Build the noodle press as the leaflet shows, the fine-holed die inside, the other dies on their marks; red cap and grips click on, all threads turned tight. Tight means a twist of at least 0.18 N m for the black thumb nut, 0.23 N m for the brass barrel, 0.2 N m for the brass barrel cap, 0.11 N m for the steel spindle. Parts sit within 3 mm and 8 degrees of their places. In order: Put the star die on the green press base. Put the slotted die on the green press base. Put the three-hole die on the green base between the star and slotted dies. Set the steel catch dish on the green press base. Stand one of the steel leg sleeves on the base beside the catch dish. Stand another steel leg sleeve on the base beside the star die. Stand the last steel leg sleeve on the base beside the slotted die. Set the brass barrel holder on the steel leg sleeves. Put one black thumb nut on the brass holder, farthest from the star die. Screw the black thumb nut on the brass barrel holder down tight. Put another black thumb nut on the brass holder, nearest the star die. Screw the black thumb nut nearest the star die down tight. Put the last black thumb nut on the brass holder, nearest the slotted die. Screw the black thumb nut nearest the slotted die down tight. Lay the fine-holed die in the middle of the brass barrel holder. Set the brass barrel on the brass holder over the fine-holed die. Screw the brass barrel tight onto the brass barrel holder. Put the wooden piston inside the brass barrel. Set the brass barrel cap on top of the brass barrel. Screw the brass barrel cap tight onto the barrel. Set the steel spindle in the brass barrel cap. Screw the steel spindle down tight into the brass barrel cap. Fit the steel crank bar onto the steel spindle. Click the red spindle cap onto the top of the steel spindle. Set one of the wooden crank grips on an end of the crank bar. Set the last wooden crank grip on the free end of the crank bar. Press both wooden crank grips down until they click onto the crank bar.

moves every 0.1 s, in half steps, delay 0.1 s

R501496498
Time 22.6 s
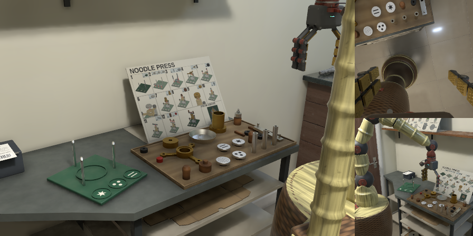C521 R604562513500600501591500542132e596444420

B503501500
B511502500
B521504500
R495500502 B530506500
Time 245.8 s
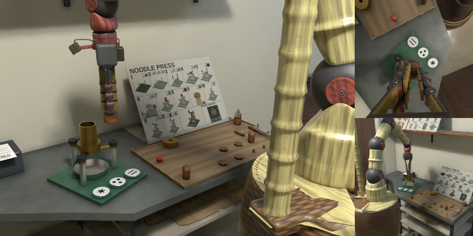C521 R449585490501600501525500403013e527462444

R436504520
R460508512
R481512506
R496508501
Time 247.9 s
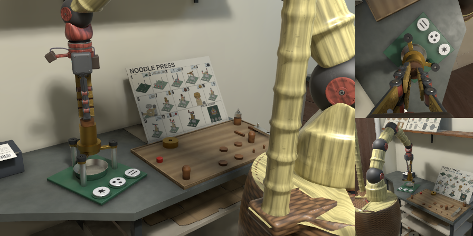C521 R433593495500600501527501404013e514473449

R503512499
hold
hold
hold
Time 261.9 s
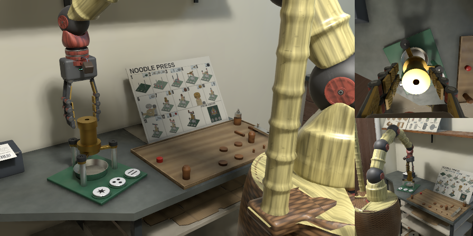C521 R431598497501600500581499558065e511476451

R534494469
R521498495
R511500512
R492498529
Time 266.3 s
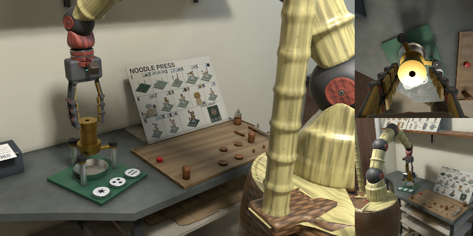C521 R433598496500600500581500559064e513476451

R489494490
R512494458
R533494442
R537498455
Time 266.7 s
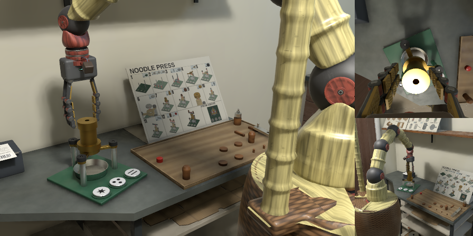C521 R431598497501600501581499558064e511476451

R526496481
R502498511
R488498528
R488500523
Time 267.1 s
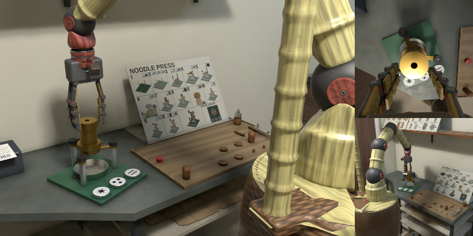C521 R435597492500600501581499558063e514473449

hold
hold
hold
hold
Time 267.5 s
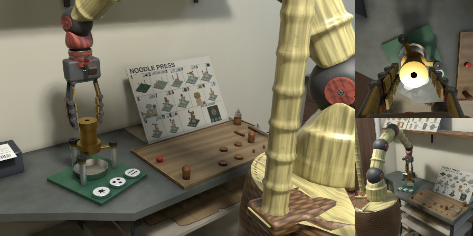C521 R433598495501600500581499558063e513475450

hold
hold
R502496501
hold
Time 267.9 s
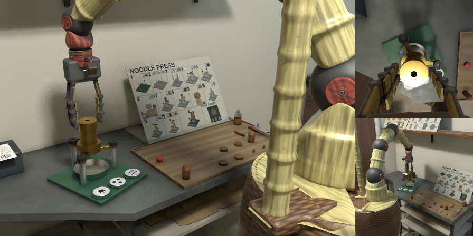C521 R433598495500600500581499558063e513475450

hold
hold
R503496499500500500460
R503496499500500500460
R503496499500500500460
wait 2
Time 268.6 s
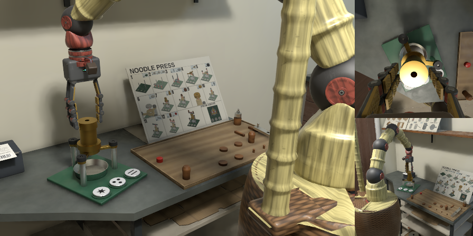C521 R433598495501600500581499558062e513475450

R503496499500500500460
R503498499500500500490
R503498499500500500490
R503498499499500502490
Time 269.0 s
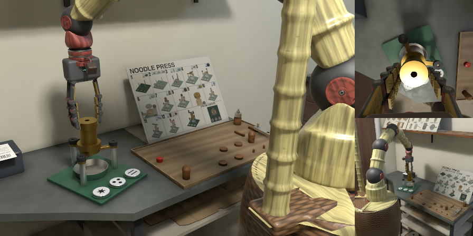C521 R433598495501600500581499558057e512475450

hold
R503498499499526502500
R503498499499570502500
R503498497500606500500
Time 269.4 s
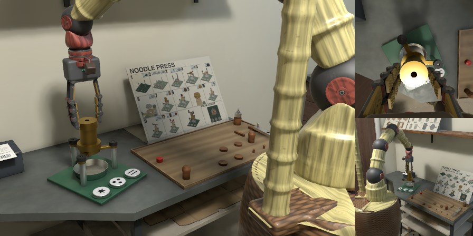C521 R433598495501600500587499549057e512475450

R501496498502620501500
R501496498502624501500
R501496498499624502500
R502498501501624504500
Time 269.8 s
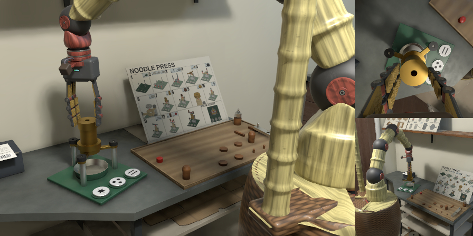C521 R433598495502600500596498471057e512476450

R501496498501622503500
R499498497501622503500
R498500499499622502500
R504498501499598502500
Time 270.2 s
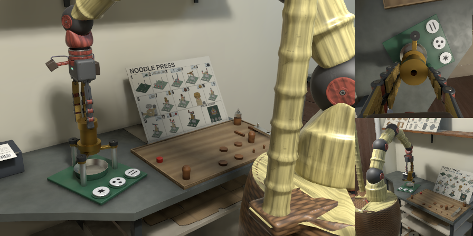C521 R433598495499600500542500409057e513475450

R506498500500554500500
hold
hold
R503498499
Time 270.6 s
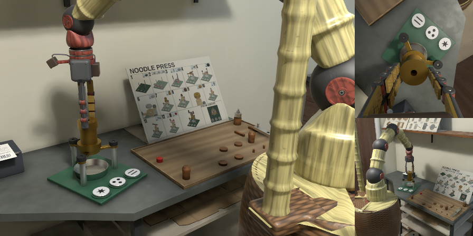C521 R433597495499600500511500401057e513475451

R503498499500502500513
hold
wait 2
R503496499500502500500
hold
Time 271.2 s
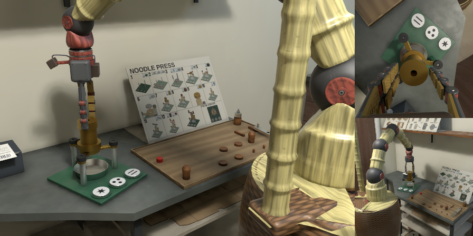C521 R433598495499600500510500401068e513475451

R504482499
R506460502500496500500
R521448514500490500500
R545454535500486500500
